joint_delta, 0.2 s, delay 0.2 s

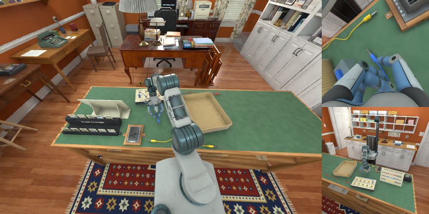R joints -20 -1 57 72 -24 86 27, 507 208 47, -56 -18 -81, 77 24 -59, 0, tips 0 19 132, 18 0 158, 0 -19 97, -18 0 157. Torso joints 580. Base. Head 1 51. Camera 16 165 752, 63 2 -77, 2 -100 0

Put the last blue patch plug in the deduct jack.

R471543518485477519511500t500507493i501500499m500496501r500500500 E499500
